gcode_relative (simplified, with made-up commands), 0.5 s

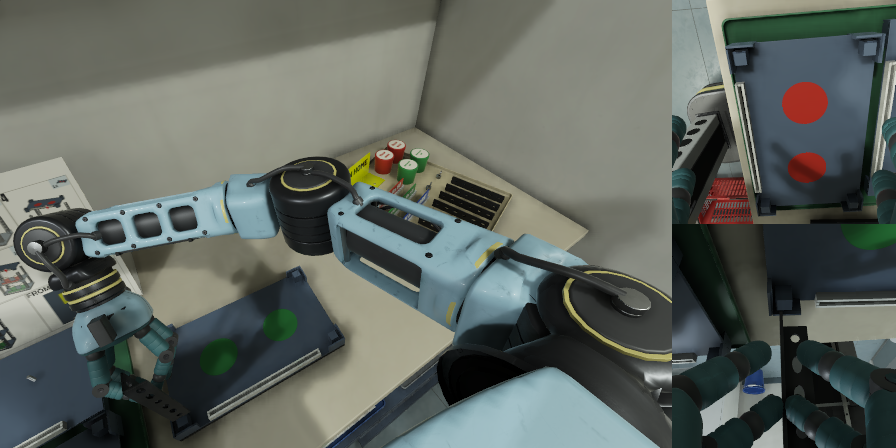R 383 62 986, -60 6 -80, -14 -99 3, 14, tips 19 -15 131, 19 15 131, -19 7 128, -19 -7 128. L 333 400 1056, -1 -8 -100, 99 -17 0, 112, tips 19 66 131, 19 -66 131, -19 -66 131, -19 66 131. Base. Head -39 46. Camera 116 -47 1446, 54 -44 -72, -63 -78 0

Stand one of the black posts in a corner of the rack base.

T1 G91 G1 X-0.3 Y1.5 Z-5.3 A0.0 B0.0 C0.0 S14.4
T2 G91 G1 X-0.1 Y-0.3 Z0.1
